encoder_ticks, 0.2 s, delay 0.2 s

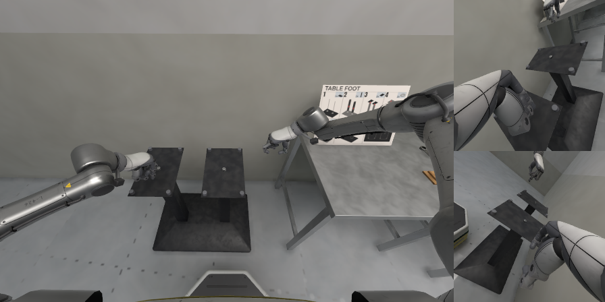R joints 80 52 -124 71 -1 42 65, 659 -221 802, 0 5 -100, 4 100 5, 25, tips 15 22 122, 17 79 124, 7 47 81, -11 44 71. L joints 11 68 -33 132 47 -54 23, 504 301 837, 0 0 -100, -82 57 0, 0, tips 22 -47 87, 19 -51 134, 6 -47 80, -11 -43 72. Torso joints 707. Base. Head 0 48. Camera 134 2 1404, 67 0 -74, 0 -100 0
2962,2639,635,2852,2040,2523,2791,25,15,22,122,17,79,124,7,47,81,-11,44,71,2176,2825,1677,3544,2582,1432,2308,0,22,-47,87,19,-51,134,6,-47,80,-11,-43,72,707,0,0,2048,2049,2593

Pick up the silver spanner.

2962,2639,635,2851,2040,2523,2790,25,15,22,122,17,79,124,7,47,81,-11,44,72,2176,2825,1677,3544,2582,1432,2308,0,22,-47,86,18,-51,135,7,-47,81,-11,-43,73,707,1,-114,2051,2047,2593
